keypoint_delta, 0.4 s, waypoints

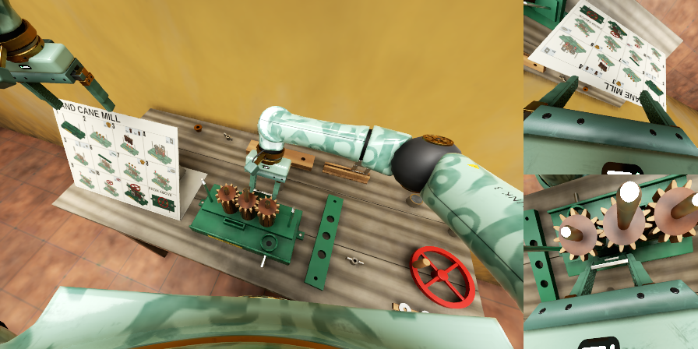R 5 518 292, -12 94 -33, -94 -1 33, 55. L -398 282 384, 0 99 15, -100 -1 6, 110. Base. Camera 622, 0 82 57, 100 0 0

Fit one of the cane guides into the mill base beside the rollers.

R500504500490499502509499496 L500500500 B500500500
